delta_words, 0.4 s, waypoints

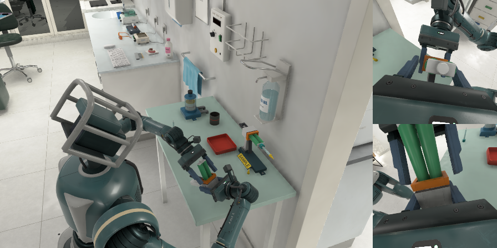R 65 902 886, -64 42 64, 68 -6 73, 58. L 62 852 887, 63 58 -53, -68 7 -73, 78. Base. Camera 1000, -1 56 83, 100 3 0

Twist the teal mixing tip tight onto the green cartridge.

R right 0 tipaway 0 close 10 L left 5 up 5 away 3 tipaway 0 B500500500
